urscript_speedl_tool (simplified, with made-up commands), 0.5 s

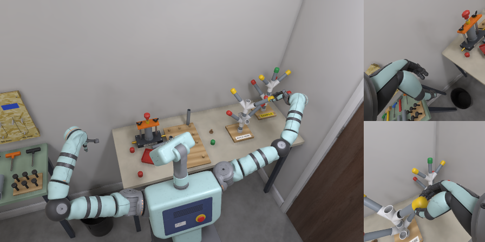R 571 1047 1212, -66 68 32, 50 8 86, 23, tips 13 22 104, 21 58 105, 5 58 105. L -432 1054 835, 0 100 0, 31 0 -95, 40, tips 12 -13 105, 20 -66 106, 5 -65 105. Base. Camera 1417, 2 72 69, 100 -3 0

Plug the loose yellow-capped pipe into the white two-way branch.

right: speedl(in_tool([-0.002, 0.002, 0.018, 0.04, 0.03, 0.00]), a=5)
right: rq_move(229)
right: set_thumb([0.000, 0.000, 0.000])
right: set_index([0.000, 0.000, 0.000])
right: set_middle([0.000, 0.000, 0.000])
left: speedl(in_tool([0.000, 0.000, 0.000, 0.00, 0.00, 0.00]), a=5)
left: rq_move(127)
left: set_thumb([0.000, 0.000, 0.000])
left: set_index([0.000, 0.000, 0.000])
left: set_middle([0.000, 0.000, 0.000])
set_base([0.000, 0.000, 0.000])
